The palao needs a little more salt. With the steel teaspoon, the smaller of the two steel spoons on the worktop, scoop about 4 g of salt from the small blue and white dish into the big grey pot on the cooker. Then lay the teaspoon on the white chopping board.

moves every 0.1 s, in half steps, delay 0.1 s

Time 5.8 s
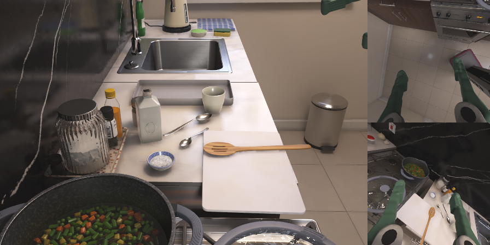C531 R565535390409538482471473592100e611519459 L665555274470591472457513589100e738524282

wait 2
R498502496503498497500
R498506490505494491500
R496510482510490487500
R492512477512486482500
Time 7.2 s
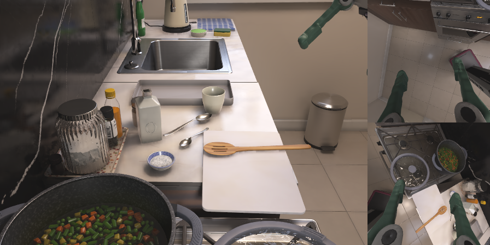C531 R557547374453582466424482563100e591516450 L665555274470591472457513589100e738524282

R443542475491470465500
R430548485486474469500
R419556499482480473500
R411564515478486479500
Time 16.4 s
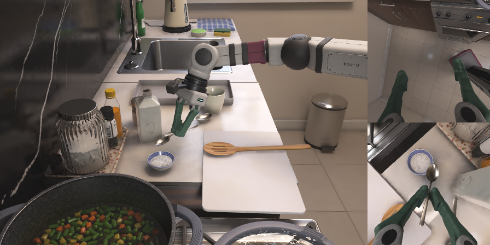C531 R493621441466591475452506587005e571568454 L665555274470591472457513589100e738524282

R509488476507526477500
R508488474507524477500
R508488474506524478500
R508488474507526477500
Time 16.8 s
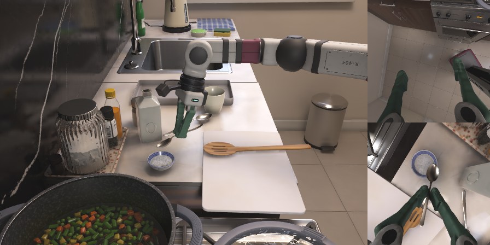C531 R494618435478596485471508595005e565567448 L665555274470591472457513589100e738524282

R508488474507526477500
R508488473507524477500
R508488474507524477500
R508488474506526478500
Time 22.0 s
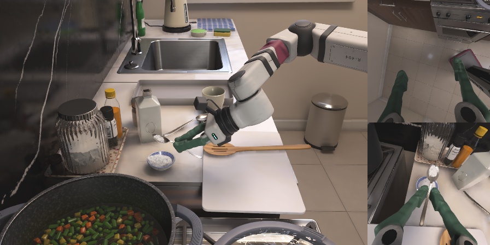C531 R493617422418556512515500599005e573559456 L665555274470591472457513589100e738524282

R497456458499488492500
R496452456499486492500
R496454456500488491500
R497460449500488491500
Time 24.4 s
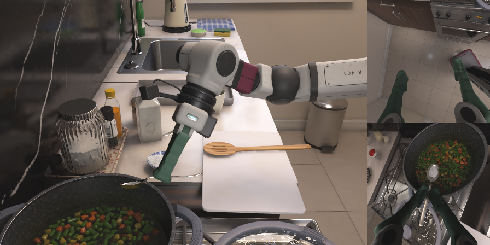C531 R487591358458577452491549586005e552575419 L665555274470591472457513589100e738524282

R499498492469504485500
R498498496468504488500
R500498500467504489500
R501496502467506489500
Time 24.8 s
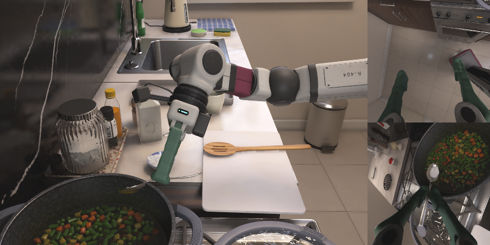C531 R487590356464568436500569573005e552577420 L665555274470591472457513589100e738524282

R498498501467506490500
R500498500466506491500
R500500500465506489500
R500500500467506490500
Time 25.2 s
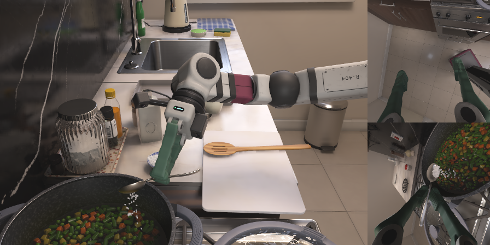C531 R487590356466552421509585552005e555581425 L665555274470591472457513589100e738524282

R500498500467506490500
R500498500467506490500
R498500501467506490500
R499500503470506491500
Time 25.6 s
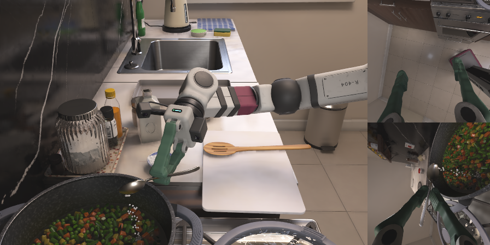C531 R487589357466533412518594529005e558587427 L665555274470591472457513589100e738524282

R499500503474504492500
R500498500485502496500
R501500497493502499500
hold
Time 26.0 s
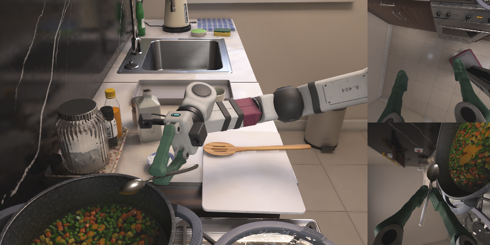C531 R486589357465519408524597511005e561592428 L665555274470591472457513589100e738524282

hold
hold
hold
hold
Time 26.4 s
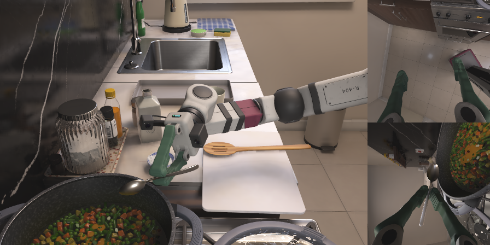C531 R486589357464518408524597509005e561593428 L665555274470591472457513589100e738524282

hold
hold
hold
hold
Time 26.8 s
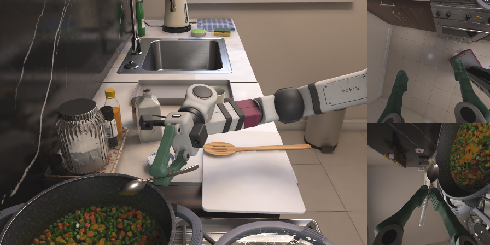C531 R486589357464518408524597509005e561593428 L665555274470591472457513589100e738524282

hold
hold
hold
hold
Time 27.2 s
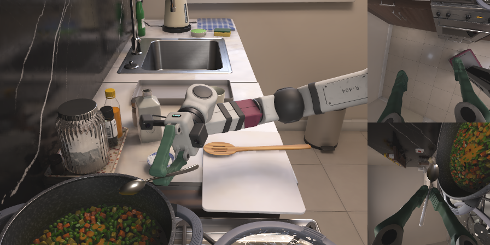C531 R486589357464518408524597509005e561593428 L665555274470591472457513589100e738524282

hold
hold
hold
hold
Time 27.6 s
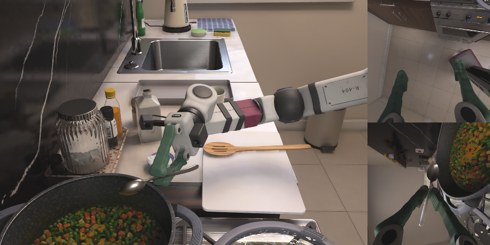C531 R486589357464518408524597509005e561593428 L665555274470591472457513589100e738524282

hold
hold
hold
hold
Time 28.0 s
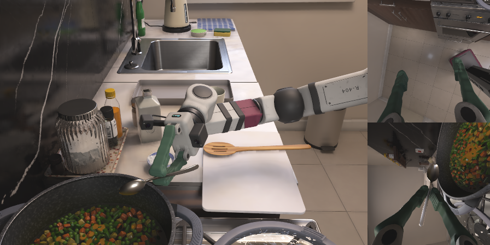C531 R486589357464518408524597509005e561593428 L665555274470591472457513589100e738524282

hold
hold
hold
hold
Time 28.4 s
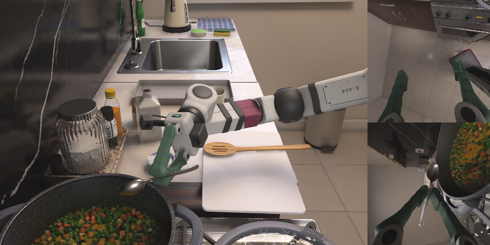C531 R486589357464518408524597509005e561593428 L665555274470591472457513589100e738524282

hold
hold
hold
hold
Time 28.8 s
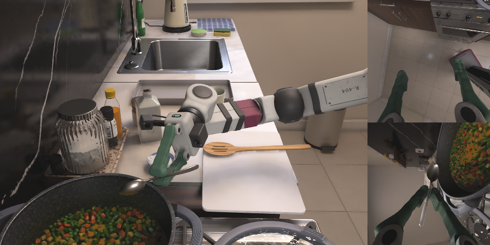C531 R486589357464518408524597509005e561593428 L665555274470591472457513589100e738524282

hold
hold
hold
hold
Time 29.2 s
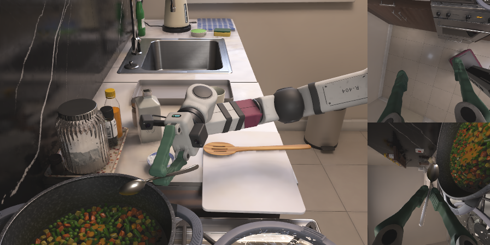C531 R486589357464518408524597509005e561593428 L665555274470591472457513589100e738524282

hold
hold
hold
hold
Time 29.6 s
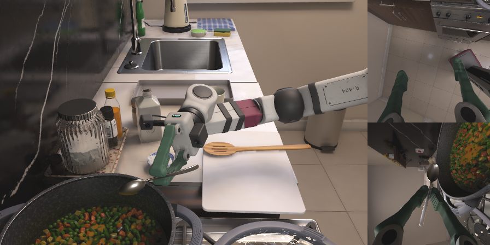C531 R486589357464518408524597509005e561593428 L665555274470591472457513589100e738524282

hold
hold
hold
hold
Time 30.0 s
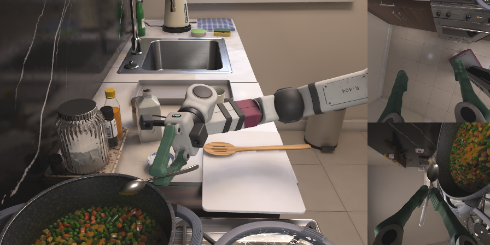C531 R486589357464518408524597509005e561593428 L665555274470591472457513589100e738524282

hold
hold
R501500506502500499500
R501500517506500499500
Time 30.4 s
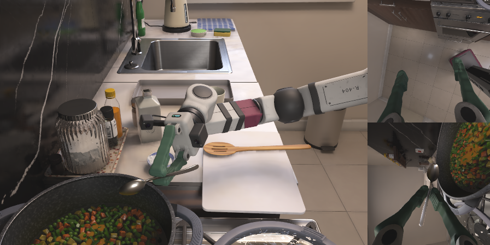C531 R486589357464518408524597509005e561593428 L665555274470591472457513589100e738524282

R504502538517500499500
R507504560528500499500
R507502576534500498500
R507504580537500499500
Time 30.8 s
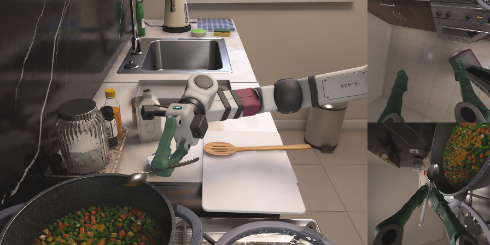C531 R487590365464529411525595521005e561587434 L665555274470591472457513589100e738524282

R507506580537500499500
R507506580539500498500
R505506581539500498500
R505506581539500498500
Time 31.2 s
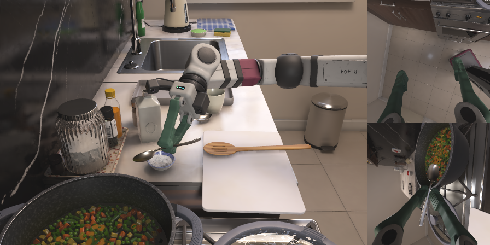C531 R489591383464553423526585547005e564575444 L665555274470591472457513589100e738524282

R507508580539500498500
R508510577538500496500
R508514568536500493500
R510520557535498489500
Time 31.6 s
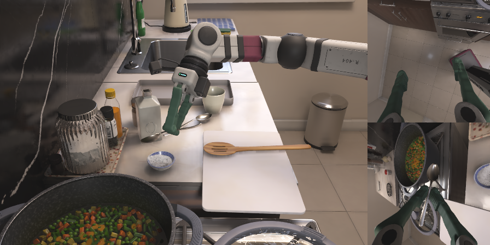C531 R491593403466576445528565571005e565563449 L665555274470591472457513589100e738524282

R512526543532494484500
R516532530531492480500
R515536524532492477500
R514538522531494476500
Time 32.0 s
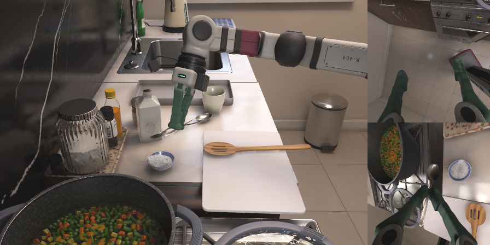C531 R493598411476589461531545584005e563564445 L665555274470591472457513589100e738524282

R516538521531494476500
R516538521529492476500
R513536520529492476500
R513536519528492479500
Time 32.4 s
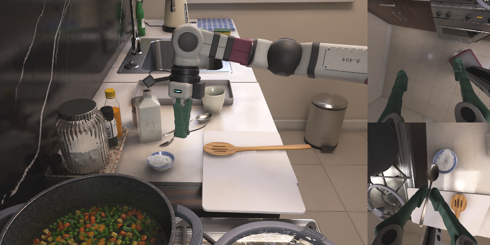C531 R496607417495598481532519593005e556566435 L665555274470591472457513589100e738524282

R509530511520494485500
R504522505513496490500
R503514501
hold
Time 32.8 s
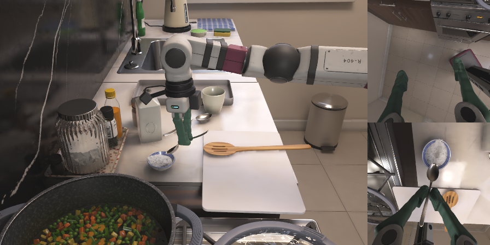C531 R498613420508600497530501595005e553566427 L665555274470591472457513589100e738524282

hold
hold
hold
R500500500
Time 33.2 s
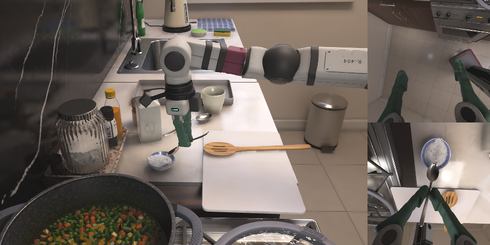C531 R499614420509600497529500596005e553566427 L665555274470591472457513589100e738524282

hold
hold
hold
hold
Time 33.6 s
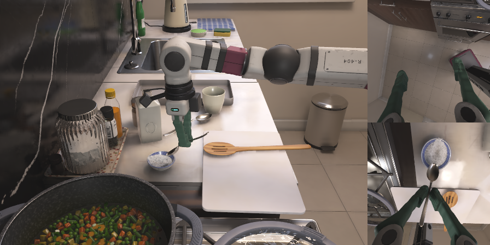C531 R498614420509600497529500596005e553566427 L665555274470591472457513589100e738524282

hold
hold
hold
hold
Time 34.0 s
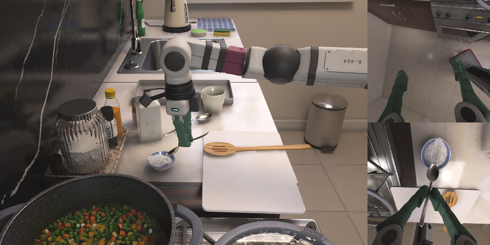C531 R499614420509600497530500596005e553566427 L665555274470591472457513589100e738524282

hold
hold
hold
hold
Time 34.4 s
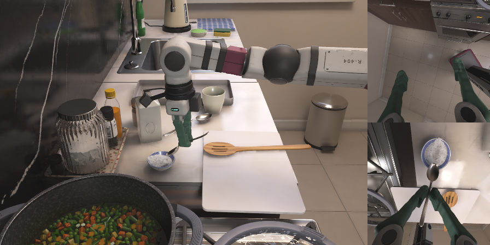C531 R499614420509600497530500596005e553566427 L665555274470591472457513589100e738524282

hold
hold
hold
hold
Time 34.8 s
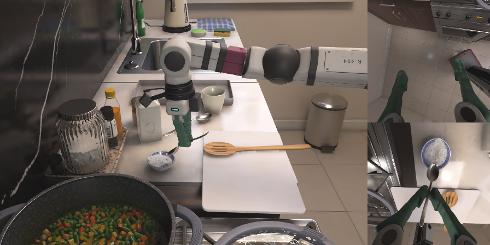C531 R498614420509600497529500596005e553566427 L665555274470591472457513589100e738524282

hold
hold
hold
hold
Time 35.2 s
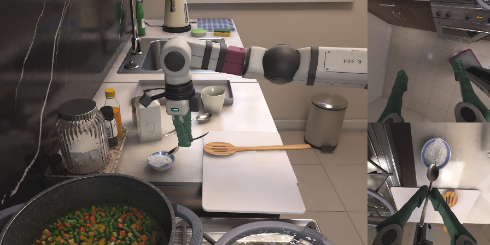C531 R498614420509600497529500596005e553566427 L665555274470591472457513589100e738524282

hold
hold
hold
hold
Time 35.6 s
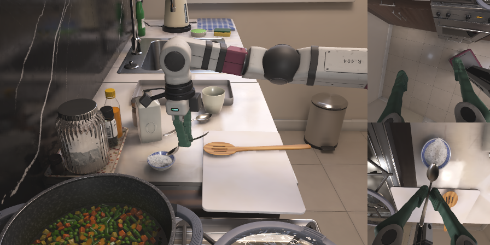C531 R499614420509600497529500596005e553566427 L665555274470591472457513589100e738524282

hold
hold
hold
hold
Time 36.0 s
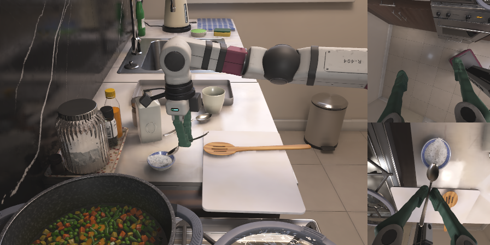C531 R499614420509600497529500596005e553566427 L665555274470591472457513589100e738524282

hold
hold
hold
hold
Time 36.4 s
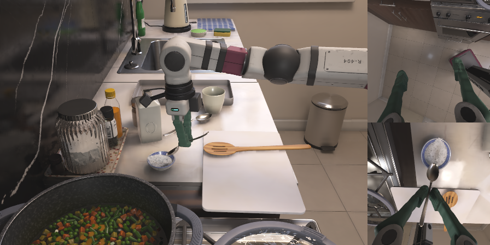C531 R499614420509600497529500596005e553566427 L665555274470591472457513589100e738524282

hold
hold
hold
hold
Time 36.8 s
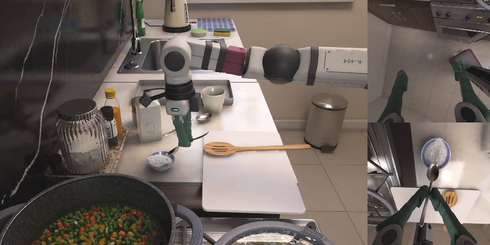C531 R499614420509600497529500596005e553566427 L665555274470591472457513589100e738524282

hold
hold
hold
hold
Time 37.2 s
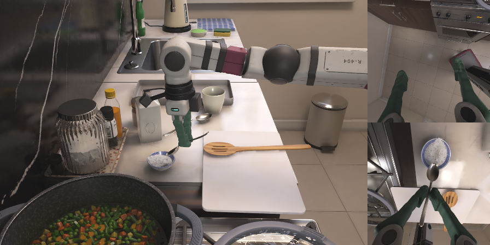C531 R499614420509600497529500596005e553566427 L665555274470591472457513589100e738524282

hold
hold
hold
hold
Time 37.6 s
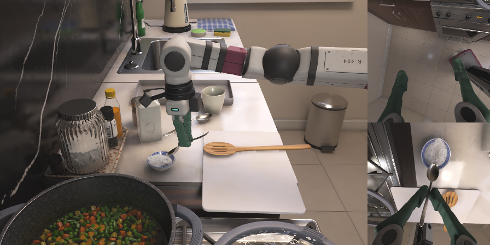C531 R499614420509600497529500596005e553566427 L665555274470591472457513589100e738524282

hold
hold
hold
hold
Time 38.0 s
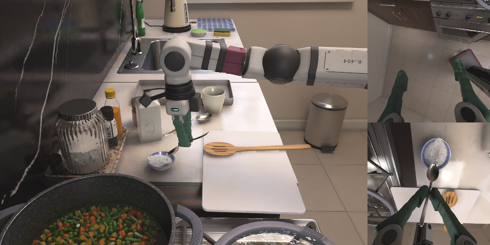C531 R499614420509600497529500596005e553566427 L665555274470591472457513589100e738524282

hold
hold
hold
hold
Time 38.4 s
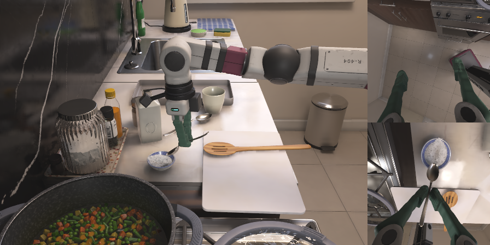C531 R499614420509600497529500596005e553566427 L665555274470591472457513589100e738524282

hold
hold
hold
hold
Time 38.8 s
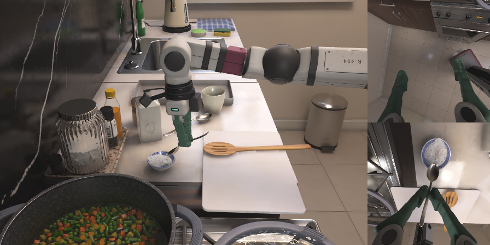C531 R499614420509600497529500596005e553566427 L665555274470591472457513589100e738524282

hold
hold
hold
hold
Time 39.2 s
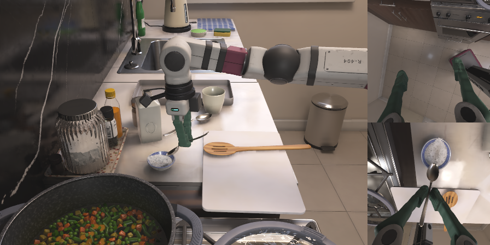C531 R499614420509600497529500596005e553566427 L665555274470591472457513589100e738524282

hold
hold
hold
hold
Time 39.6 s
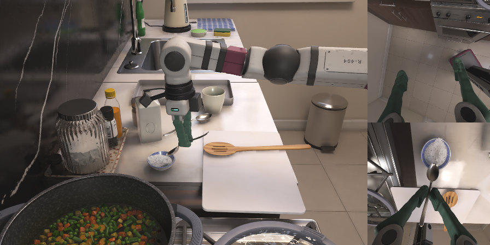C531 R499614420509600497529500596005e553566427 L665555274470591472457513589100e738524282

hold
hold
hold
hold
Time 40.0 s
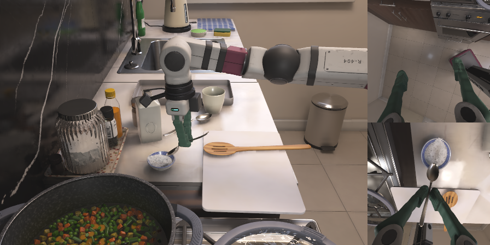C531 R498614420509600497529500596005e553566427 L665555274470591472457513589100e738524282

hold
hold
hold
hold
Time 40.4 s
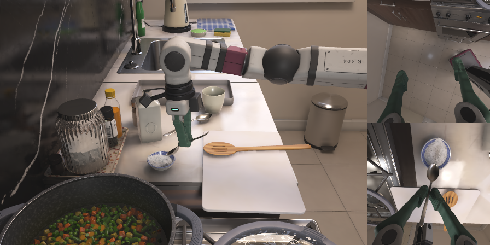C531 R499614420509600497529500596005e553566427 L665555274470591472457513589100e738524282

hold
hold
hold
R500510496500506500500
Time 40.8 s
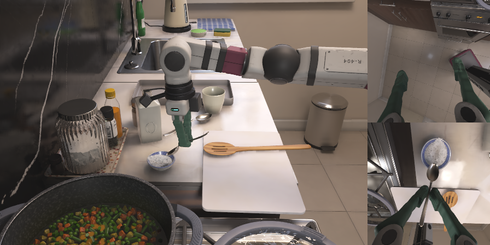C531 R499614420509600497529500596005e553566427 L665555274470591472457513589100e738524282

R499522492500512500500
R494526492501514502500
R491526495501514502500
R489522500
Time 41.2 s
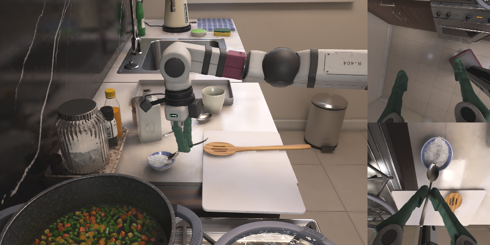C531 R498618419508600497536500593005e553568426 L665555274470591472457513589100e738524282

R487514501501502502500
R489512505502500505500
R491514504504500509500
R492514506506500515500
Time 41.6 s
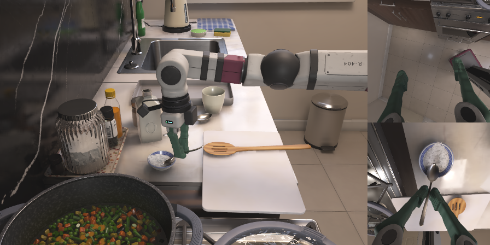C531 R496622419506600497540500592005e552568424 L665555274470591472457513589100e738524282

R492514508509500520500
R492514508509500525500
R492512506509500526500
R492510506509500526500
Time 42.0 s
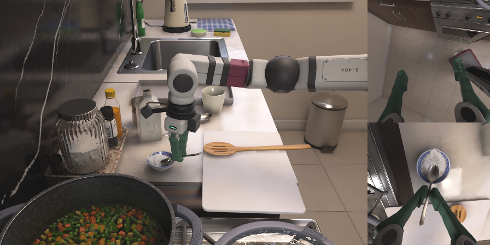C531 R494625421491600504540500592005e556575432 L665555274470591472457513589100e738524282

R493510505512500527500
R495506504513500529500
R495504504511500530500
R497500503510500528500
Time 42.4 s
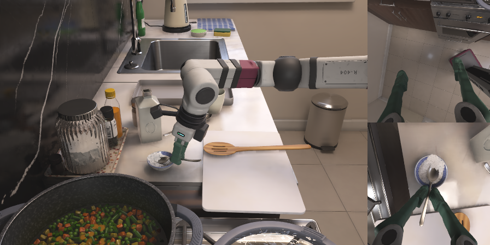C531 R492627421470594513540500592005e562577441 L665555274470591472457513589100e738524282

R500498500512500527500
R504494498513500529500
R505488498513500529500
R504482500512496532500
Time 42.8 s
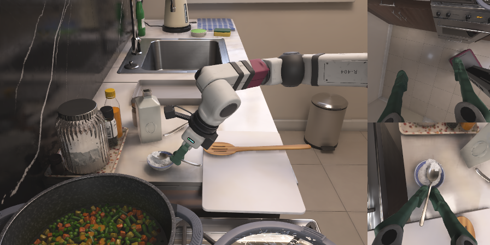C531 R492627422450584522540500592005e566577447 L665555274470591472457513589100e738524282

R502478505512492532500
R502474505512490532500
R501474506511490530500
R500480504509492525500
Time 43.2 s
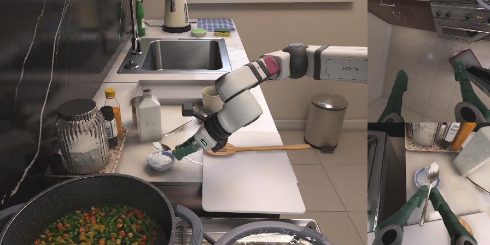C531 R493621422428564525533501594005e571571453 L665555274470591472457513589100e738524282

R499486503506494519500
R499492503
R500496500
hold
